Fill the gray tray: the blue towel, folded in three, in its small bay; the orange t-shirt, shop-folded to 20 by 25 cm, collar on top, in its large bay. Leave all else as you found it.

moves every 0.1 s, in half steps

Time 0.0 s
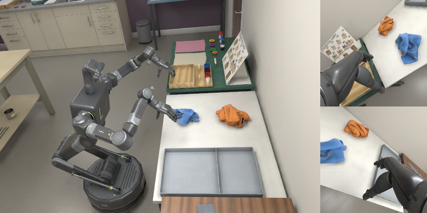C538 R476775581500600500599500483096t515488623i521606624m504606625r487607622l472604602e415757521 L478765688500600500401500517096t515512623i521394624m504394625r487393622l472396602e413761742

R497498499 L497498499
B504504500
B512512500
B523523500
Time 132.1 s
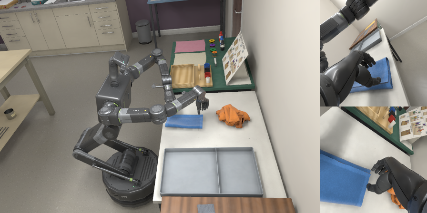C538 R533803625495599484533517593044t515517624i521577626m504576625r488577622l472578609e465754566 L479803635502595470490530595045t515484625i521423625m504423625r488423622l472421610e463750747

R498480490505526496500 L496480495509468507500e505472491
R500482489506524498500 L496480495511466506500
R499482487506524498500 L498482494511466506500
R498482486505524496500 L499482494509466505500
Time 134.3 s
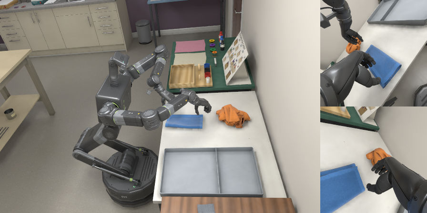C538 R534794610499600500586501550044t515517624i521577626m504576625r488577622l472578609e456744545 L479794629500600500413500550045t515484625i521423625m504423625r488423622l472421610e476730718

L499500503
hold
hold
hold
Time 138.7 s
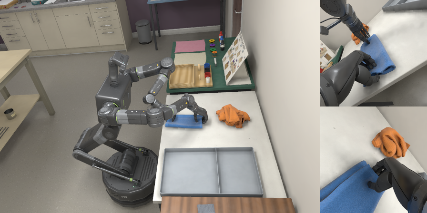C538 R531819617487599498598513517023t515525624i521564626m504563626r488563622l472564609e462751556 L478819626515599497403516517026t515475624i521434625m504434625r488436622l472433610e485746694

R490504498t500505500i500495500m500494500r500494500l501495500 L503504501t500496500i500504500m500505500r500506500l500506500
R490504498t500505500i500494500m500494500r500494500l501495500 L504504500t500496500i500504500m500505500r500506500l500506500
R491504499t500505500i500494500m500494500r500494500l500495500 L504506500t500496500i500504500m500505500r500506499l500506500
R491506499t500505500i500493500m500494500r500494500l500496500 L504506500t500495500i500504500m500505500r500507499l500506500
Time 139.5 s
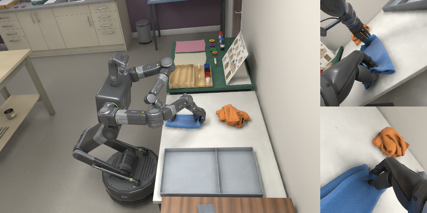C538 R529819617488599498598512517008t514530626i521554627m503553627r487549622l472552609e461750554 L481819626515599497403516517011t515469625i521443625m504443625r487448622l472448610e485745695

Rt501512497m501494497 Lt500497499i500505500m500505500r500506500
R495506498t503528491i499487495m501492495 L498506501i500505500m499500500
Rt504539483i498481491m501489493 L496506502i500506500m500499500
Rt505541481i497479490m501487493 L496506502t501494499i500503500m500501500r501500499l501498500
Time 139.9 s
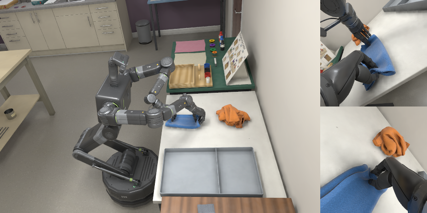C538 R528819617488599498598513517005t515532625i522551626m503552627r487547621l472549609e461750554 L481819626515599497403516517011t514470625i521445626m504444625r487451623l472451609e485745695

Lt502481495i499508497m500505499
Lt503468489i498515493m500509497r500501499
Rt505539482 Lt505461482i498520490m501512495l500501500
Lt506463482i499521490r500502500
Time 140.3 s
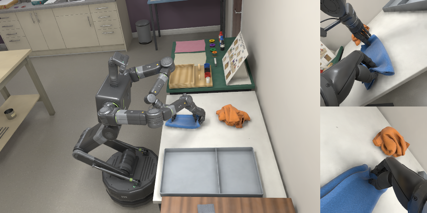C538 R528819617488599498598513517003t514533625i522552626m501552626r487547621l472549609e461750554 L481818626515599497403516517004t514464624i521445626m504445626r487451622l473450609e484745695

Rt505540482i497478490 Li499522490m501512494
Rm504487493
R499502498t505540481m504486493 L496504502
R499496498i497478489 L496498502t505465483m500513494
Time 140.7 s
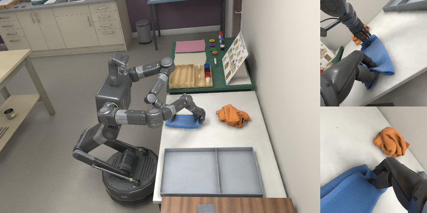C538 R528819617487599498598513517003t515534625i521551626m504553627r487547621l472549609e461750554 L481818626515599497403516517004t514464624i522445626m504445626r487451623l473451609e484745695

R499488498 L496490502
R499478498500500500500 L496480502i498523490
R500470500m500484492 L494472502t505465483
R500466500i496477489 L494468502i498523490
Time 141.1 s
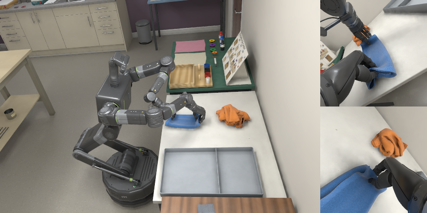C538 R529815617487599498598513517003t516534625i522552626m504553628r487547621l472549609e461749553 L480814626515599497403515517002t513463624i520445626m502446626r487452622l473451609e484743696

R500466500 L496468500r500501499
R500466500 L496468500t506465482m503512494
R500468500 L496468500i498523489e493476505
R500468500 L496468502e492472506
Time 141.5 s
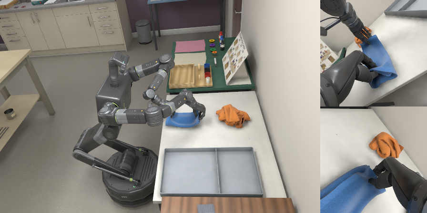C538 R529809617487599498598513517003t515534625i522552626m504553628r487547621l472549609e460746553 L480809626515599497403515517002t514463624i522445627m504446626r487452622l473451609e483739697

R500470500 L498470501m501513494e495482509
R499476498 L498476501e494486507
R499486498 L498486501e497494503
R500490500 Lt505464482
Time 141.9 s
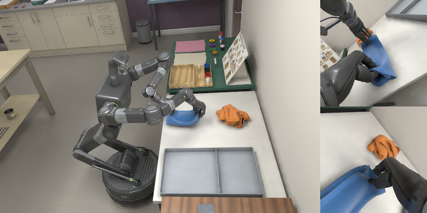C538 R529804617488599498598513517003t515534625i522552626m503553628r487547621l472549609e460743553 L480804626515599497403515517002t514463624i522446627m503446626r487452622l473451609e482735699

L496500500
hold
hold
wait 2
R503490492500506500500 L503490503500506500500
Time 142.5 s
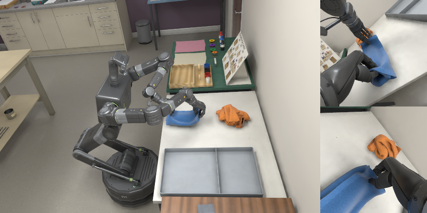C538 R529805617487599498598513517003t515534625i522552626m503553628r487547621l472549609e460744553 L480804626515599497403515517002t514463624i522445627m503446626r487452622l473451609e482736698

R506480482500512500500 L510480504500512500500
R510466472500520500500 L518468507500520500500
R511462465500526500500e492476497 L522462510500524500500
R512462462500528500500 L526462511500528500500
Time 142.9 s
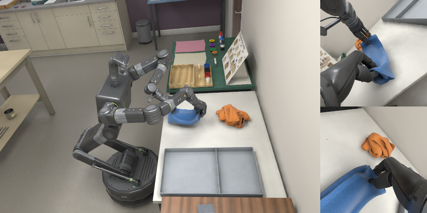C538 R531800612487599500599513505003t515534625i522552626m503553628r487547621l472549609e459741553 L483799627514599496405515529002t515463624i522445627m503446626r487452622l473451609e480733707

R512466462500528500500 L528468510500528500500
R510474463500530500500 L532474508500530500500
R510478463500530500500 L533478510499530498500
R508482464500530500500 L533480510499530498500
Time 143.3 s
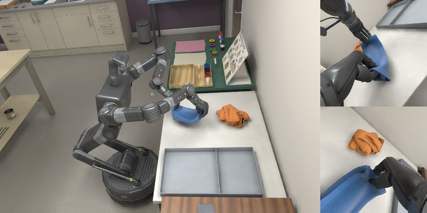C538 R533795606487599502598513488003t514534625i522552626m503553628r487547621l472549609e458738552 L489795629513599494412515545002t515462624i522445627m503446626r487453622l473451609e476734720

R507484465500528500500 L533484510500528500500e478506551
R505484465497528499500e497496499 L534486509501528502500e481504543
R505486465497528499500e498488505 L534488507500528500500e482506538
R503490466500530500500 L535490507500530500500
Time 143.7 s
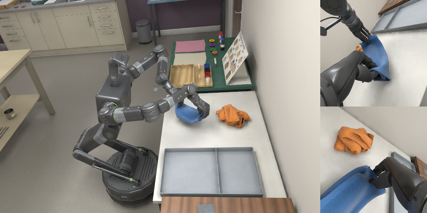C538 R535792598488599504593513467003t513534625i522551626m503553628r487547621l472549609e457736552 L497792631511599491424515563002t516462624i522445627m503447626r487453622l473451609e472735729

R502486469500530500500 L537488506500530500500
R498492470500530500500 L537492506500528500500
R498492470500528500500 L536492504500528500500
R498494470500528500500 L538494503500528500500
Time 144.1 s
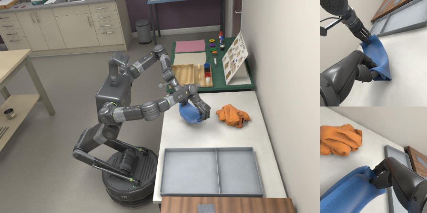C538 R536790593489599507586513450003t513534625i522551626m503553628r487547621l472549609e457734552 L503790632510599489436515576002t516462624i522445627m503447626r487453621l473451609e471736733

R498494470500528500500 L539494501500530500500
R499494472500530500500 L541494500500530500500
R497494473500530500500 L543494499500530500500
R496494476498530501500 L543496499500528500500
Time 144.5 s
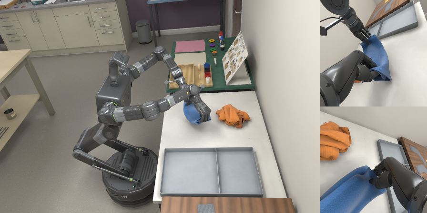C538 R536790587491599509573513432002t512535625i522551626m504554628r487547621l472549609e457734553 L513789632506599487455515588001t517462624i522445627m503447626r487453621l473451609e472740733

R496496476498528501500e503496512 L542496497499528498500t503465482
R495496478500528500500e503494512 L542496497499530498500
R494496481500528500500 L541498495502530499500e522528469
R494496481500530500500 L541498493502530499500e523526462
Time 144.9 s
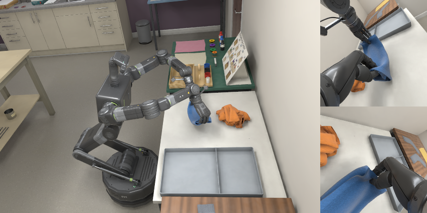C538 R535789583492599511558513420002t511535625i522550626m504554628r487547621l472549609e457733554 L522789631504599485473515595001t517462624i522445627m503447626r487453621l473451609e476746728

R495498483500530500500 L542496491500530500500e524524455
R493500483500530500500 L543498493499530498500
R492498486500528500500 L543498493499530498500
R490496487500528500500 L542498491501528497500
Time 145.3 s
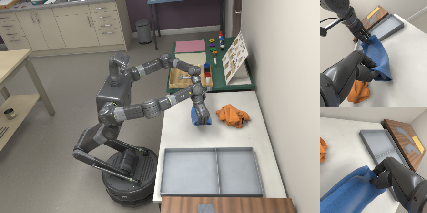C538 R535789580495599512541513410002t510535625i522550626m504554628r487547621l472549609e458733556 L531789630501599485492515599001t518462624i522445627m504448626r487453621l473451609e481751719

R489498489500528500500 L539498490502528499500
R490498491500524500500 L534496492500524500500
R493498494500518500500 L524498494500518500500
L512496497
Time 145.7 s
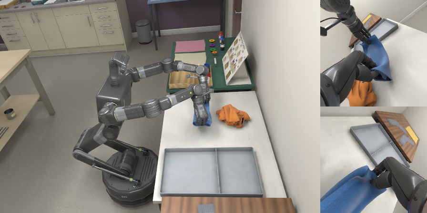C538 R534789578497599513526513404002t510535625i522550625m504554628r487547621l472549609e459734557 L537789628498599485508515599001t518462624i522445627m504448626r487453621l473451609e484753707

L502498499
hold
hold
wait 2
B501499500
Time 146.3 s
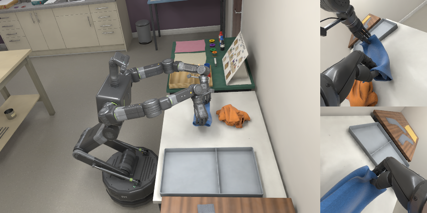C538 R533789578497599513524513404002t510535624i522549625m504554628r487547621l472549609e459734558 L538789628498599485510515598001t518462624i521445627m504448626r487453621l473451609e484753706

B503495500
R497498497 B507487500
B511478500
B516469500
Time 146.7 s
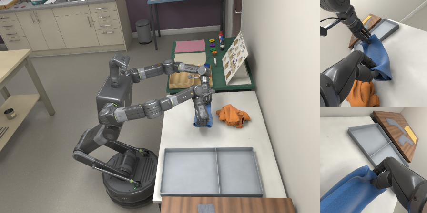C538 R534789576497599512524513404002t510535624i522549625m504554628r487547621l472549609e461734552 L539789625498599485510516598001t518462624i522445627m504448626r487453621l473451609e486753700

R499500492 B520462500
B524456500
B526451500
B528446501
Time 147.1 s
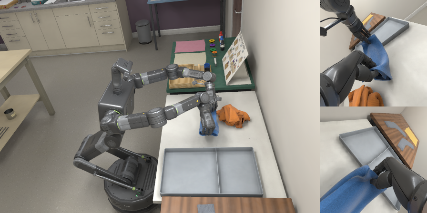C538 R542789553497599513524513404002t510535624i522549625m504554628r487547621l472549609e467734533 L547789603498599485510515598001t518462624i522445627m504448626r487453621l473451609e493753680

B530443501
B532440500
B533438499
B533437500
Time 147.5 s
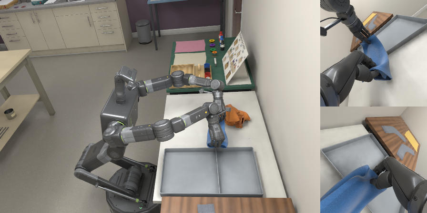C538 R550789526497599513524513404002t510535624i522549625m504554628r487547621l472549609e476734505 L555789576498599485510515598001t518462624i522445627m504448626r487453621l473451609e501753653

B533439501
B531442501
B529445500
B527449500
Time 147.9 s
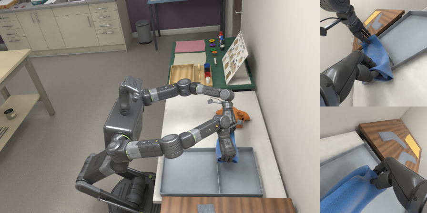C538 R560789499497599513524513404002t510535624i522549625m504554628r487547621l472549609e485734478 L565789548498599485509515598001t518462624i522445627m504448626r487453621l473451609e510753626

B524455500
B521460500
B517468500
B513475500
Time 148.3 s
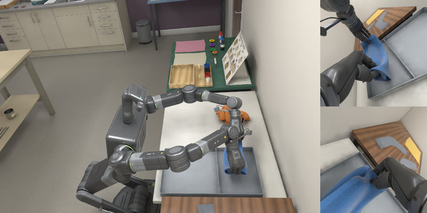C538 R566789480497599513525513404002t510535624i522549625m504554628r487547621l472549609e491734459 L571789529498599485509515598001t518462624i522445627m504448626r487453621l473451609e516753608

B509484500
B504492500
hold
hold
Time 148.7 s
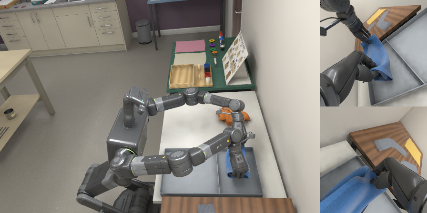C538 R567789475497599513524513404002t510535624i522549625m504554628r487547621l472549609e493734454 L572789525498599485510515598001t518462624i522445627m504448626r487453621l473451609e518753603

hold
hold
hold
hold
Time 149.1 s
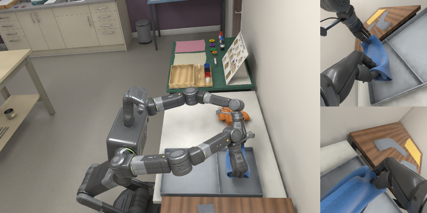C538 R567789475497599513524513404002t510535624i522549625m504554628r487547621l472549609e493734455 L572789525498599485510515598001t518462624i522445627m504448626r487453621l473451609e518753603

hold
hold
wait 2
R498508501 L498508501
R499520503 L498520501
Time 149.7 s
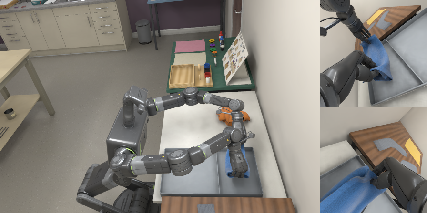C538 R567790475497599513524513404002t510535624i522549625m504554628r487547621l472549609e493734455 L572789525498599485509515598001t518462624i522445627m504448626r487453621l473451609e518754603

R499534503 L500534504
R500540504 L500540504
R500544504 L500542504
R500540504 L500542504
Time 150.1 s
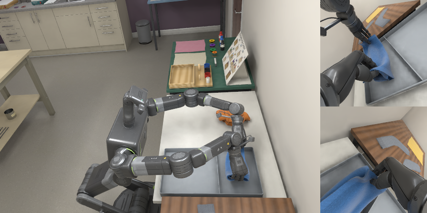C538 R568797476497599513524513404002t510535624i522549625m504554628r487547621l472549609e494738455 L572797526498599485509515598001t518462624i521445627m504448626r487453621l473451609e518758604

R501538502 L500536504
R498532501 L499532503
R497530499 L498528501
R497528499 L498528501
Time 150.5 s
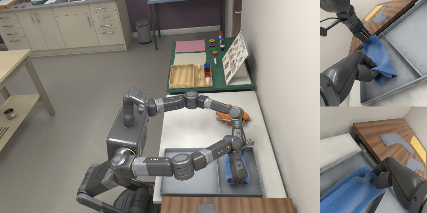C538 R568805477497599513525513404002t510535624i522549625m504554628r487547621l472549609e495742455 L573805526498599485509515598001t518462624i521445627m504448626r487453621l473451609e518762604

R500526500e505512507 L498526501e501510493
R500526500 L498526501e501508493
R497522499 L498524501
R497522499 L498524501
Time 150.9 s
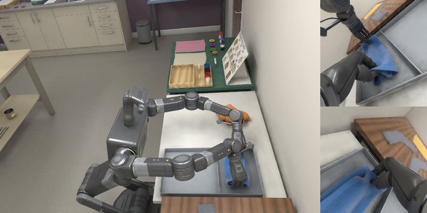C538 R568810477497599513525513404002t510535624i522549625m504554628r487547621l472549609e496744455 L573810526498599485509515598001t518462624i522445627m504448626r487453621l473451609e518764604

R497520499 L498520501
R497518499 L498516501
R497516499 L498514501
R497512499 L497514499
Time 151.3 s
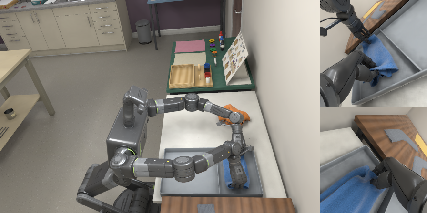C538 R568815477497599513525513404002t510535624i522549625m504554628r487547621l472549609e496747455 L573814527498599485509515598001t518462624i521445627m504448626r487453621l473451609e518766603

R497508499 L497510499
R497504499 L498506501
L498504501
hold
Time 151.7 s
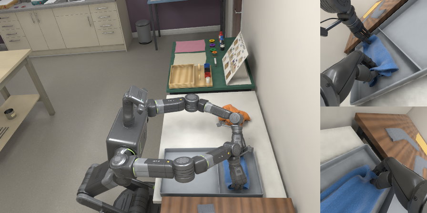C538 R568816477497599513524513404002t510535624i522549625m504554628r487547621l472549609e496748455 L573815526498599485510515598001t518462624i522445627m504448626r487453621l473451609e518767603

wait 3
Rt509534484i497483492m501486492r500502501l500502501 L499500503t501469485i498521491m501508495r500498501l499498501
R499494498t507516494i499501499m500499496r499511501l498510501 L499498503t499487494i499506496m501497498r499489501l498489502
R498494496t505495499i499515501m501512499r499521501l499521501 L498496505t497509500i500489499m501488500r498476502l498482501
R498492494t505486500i500520500m501515498r500522500l501522500 L497494503t497517501i501484499m500485500r500482500l500481500
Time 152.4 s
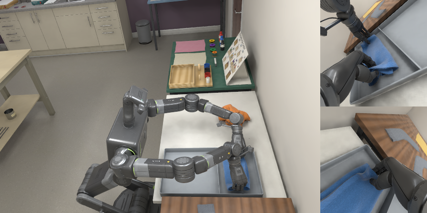C538 R568816477497599513524513404007t512535624i522555626m503559627r487558622l471559610e496748455 L573816527498599485510515598006t518462623i521441626m504442625r486441623l471441610e518767603

R496492495t504483501i499519500m501514498r501514499l501512499 L497490503t497520501i500484499m500484500r502491499l501489499
R496492495i499512499m501509498r501507499l502507499 L497490503t499512500i500491499r502494499l501492499
R498494494t500496500i499504499m500504499 L498492505t500504500i500498500m500495500l501495499
R497494493t500501500r500501500 L499494507
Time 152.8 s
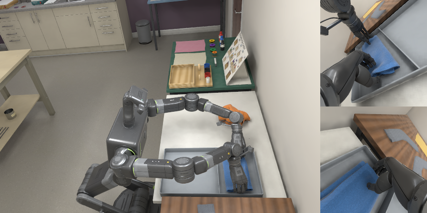C538 R568815475497599513524513404038t515520624i520573625m504573625r487573622l473575610e496747454 L573814528498599485510515598038t515480625i521427625m504427625r488428622l472426609e518767604

R497494493 L499494507t500499500m500501500
R497494493 L499494507i500501500
R498492490 L499494507
R498492490 L498494510
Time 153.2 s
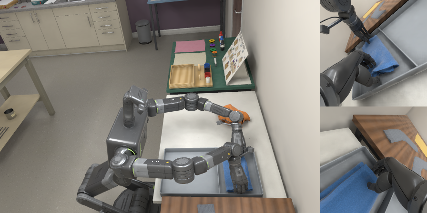C538 R568814474497599513525513404036t515521625i520573625m504573625r488572621l473575610e495747453 L573814529498599485510515598037t515479624i521428626m504428625r488427622l472426609e517766605

R496492491 L498492510
R497490493m500500501r500502500 L499490507
R497482493 L499482507
R498474494 L499474509
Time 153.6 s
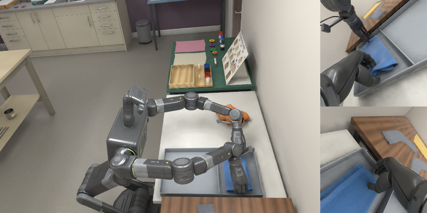C538 R568812473497599513524513404036t515521625i520573625m504573626r488573621l473575610e495746452 L574811531498599485509515598036t515479624i521428625m504428625r488427622l472426609e517766606

R496466495 L498464510
R497460497500498500500 L498460510
R497458497499490498500e494476496 L498458510502496499500e501474506
R497462497497482499500e490474491 L497462508504492500500e499472507
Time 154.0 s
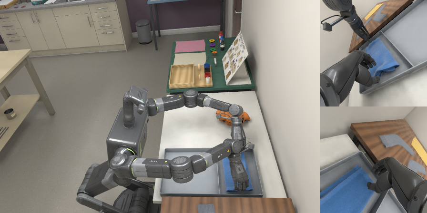C538 R568804472497599512528513405036t515521625i520573625m504573626r488573621l473575610e494742451 L574804533499599486508514599036t515479624i521428625m504428625r488427622l472426609e517762608

R494464496497474497500 L497464508504488500500e498472512
R492464497497468497500 L494464507504486500500
R490464498496466495500 L495464509507484501500
R490464498496464495500 L492464508507484501500
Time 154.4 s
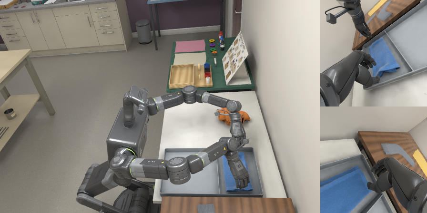C538 R567799471497600509545510411036t515521625i520573625m504573626r488573621l473575610e490737446 L573798535499599489500511599036t515479624i521428625m504428625r488427622l472426609e516757612

R486464497494464496500 L491464510507484501500
R486466497495466498500 L491464510506484499500
R485464500497466497500 L491466510506484499500
R484466498496466495500e475480472 L489466509506484499500e497488508
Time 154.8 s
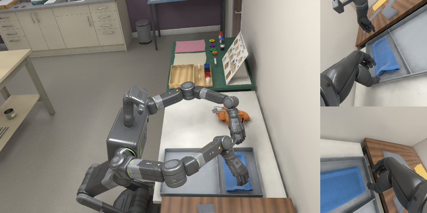C538 R565792471497600505565506425036t515521625i520573625m504573626r488573621l473575610e486733440 L572792537500600493489507599036t515479624i521428625m504428625r488427622l472425609e515751615

R480464500496464495500e472478471 L487466510506484499500e492470512
R478466500497466497500 L487464510506484499500
R478466499497466497500 L488466512507484501500
R480466500496468495500 L489468509507486501500
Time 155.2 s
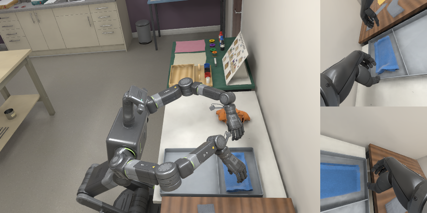C538 R561785471499600501583501445036t515521625i520573625m504573626r488573621l473575610e480729433 L570785539500600499476501597036t515479624i521428625m504428625r488427622l472425609e512745618

R487476499497478497500 L492478506
L494490502502496499500
L496498502
L498498501
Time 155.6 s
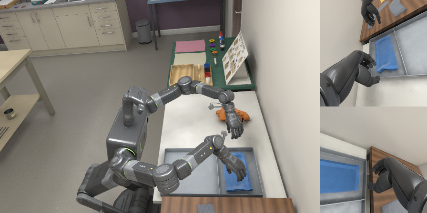C538 R560783471500600500587500450036t515521625i520573625m504573626r488573621l473575610e477729431 L569783540500600500474500596036t515479624i521428625m504428625r488427622l472425609e512743619

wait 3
L497496499
hold
hold
R492498512499494498500
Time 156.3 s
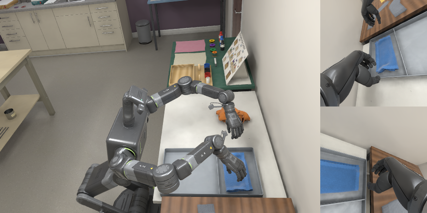C538 R560783471500600500587500450036t515521625i520573625m504573626r488573621l473575610e477729431 L569783540500600500474500596036t515479624i521428625m504428625r488427622l472425609e512743619

R487500525499488498500
R479502544498478496500
R475502554500474496500e498496501
R471502560500470496500
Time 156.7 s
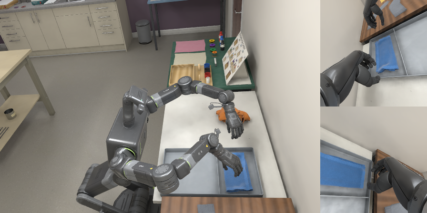C538 R557784478502600499592498462036t515521625i520573625m504573626r488573621l473575610e477728430 L569783540500600500474500596036t515479624i521428625m504428625r488427622l472425609e512743619

R472502562500470496500
R472502562498468494500
R472504562498470494500
R471504560499470494500
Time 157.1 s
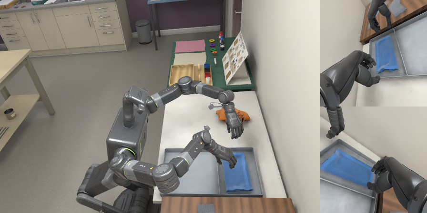C538 R551785492506600499599494484036t515521625i520573625m504573626r488573621l473575610e477728431 L569783540500600500474500596036t515479624i521428625m504428625r488427622l472425609e512743619

R472504557500470496500e505500507
R478502546500474496500
R484500535499482498500
R489498520
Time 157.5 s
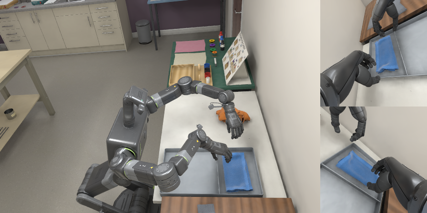C538 R547785500509600500600491500036t515521625i520573625m504573626r488573621l473575610e478728432 L569783540500600500474500596036t515479624i521428625m504428625r488427622l472425609e512744619

R494498507500496500500
hold
hold
hold
L506510493500506500500t500498500i500501500r500503499l500503500
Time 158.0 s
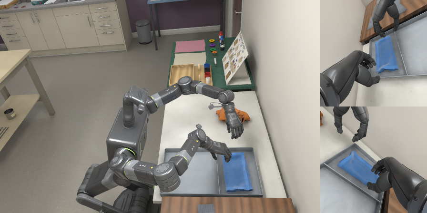C538 R547786501509600500600491501036t515521625i520573625m504573626r488573621l473575610e478728432 L569783540500600500474500596036t515479624i521428625m504428625r488427622l472425609e512744619

R498498501 L517524484497512499500t501492499i500504499m500502499
L530540474496518500500t500498500i500503500m500503500
L539550468496522500500t500495499i500503500m500502500
L538554466496526500500t500489497i500506499m500504499e526540424
